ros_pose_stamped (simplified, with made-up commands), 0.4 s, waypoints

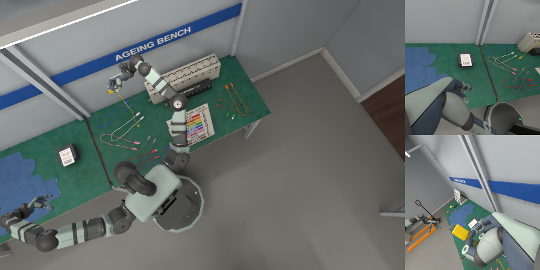R 516 -219 1425, -44 84 -31, 87 32 -37, 0, tips 14 29 91, 16 43 92, 5 38 53, -8 37 47. L 450 420 1146, -54 -60 -59, -81 18 55, 60, tips 12 11 103, 13 -88 104, 5 -37 62, -8 -34 55. Base. Camera -178 -81 2523, 18 -24 -95, -75 -66 2
right_pose: {position: {x: 0.5164, y: -0.2192, z: 1.4250}, orientation: {x: -0.547, y: -0.599, z: -0.197, w: 0.551}}
right_gripper: {position: 0.0000}
right_thumb: {thumb_x: 0.0140, thumb_y: 0.0293, thumb_z: 0.0907}
right_index: {index_x: 0.0160, index_y: 0.0425, index_z: 0.0917}
right_middle: {middle_x: 0.0053, middle_y: 0.0380, middle_z: 0.0527}
right_ring: {ring_x: -0.0083, ring_y: 0.0365, ring_z: 0.0471}
left_pose: {position: {x: 0.4498, y: 0.4195, z: 1.1456}, orientation: {x: 0.640, y: -0.622, z: 0.019, w: 0.451}}
left_gripper: {position: 0.0604}
left_thumb: {thumb_x: 0.0123, thumb_y: 0.0106, thumb_z: 0.1030}
left_index: {index_x: 0.0129, index_y: -0.0877, index_z: 0.1043}
left_middle: {middle_x: 0.0049, middle_y: -0.0369, middle_z: 0.0622}
left_ring: {ring_x: -0.0080, ring_y: -0.0336, ring_z: 0.0553}
base: {forward: 0.0000, left: 0.0000, turn_left: 0.000}

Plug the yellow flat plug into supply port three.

right_pose: {position: {x: 0.5089, y: -0.2667, z: 1.2837}, orientation: {x: -0.657, y: -0.525, z: -0.260, w: 0.474}}
right_thumb: {thumb_x: 0.0155, thumb_y: 0.0354, thumb_z: 0.0877}
right_index: {index_x: 0.0170, index_y: 0.0375, index_z: 0.0886}
right_middle: {middle_x: 0.0053, middle_y: 0.0380, middle_z: 0.0537}
right_ring: {ring_x: -0.0083, ring_y: 0.0366, ring_z: 0.0472}
left_pose: {position: {x: 0.4499, y: 0.4192, z: 1.1457}, orientation: {x: 0.640, y: -0.622, z: 0.018, w: 0.451}}
left_gripper: {position: 0.0601}
left_thumb: {thumb_x: 0.0124, thumb_y: 0.0100, thumb_z: 0.1033}
left_index: {index_x: 0.0124, index_y: -0.0891, index_z: 0.1038}
left_middle: {middle_x: 0.0049, middle_y: -0.0369, middle_z: 0.0620}
left_ring: {ring_x: -0.0080, ring_y: -0.0336, ring_z: 0.0552}
base: {forward: -0.0001, left: -0.0002, turn_left: 0.000}
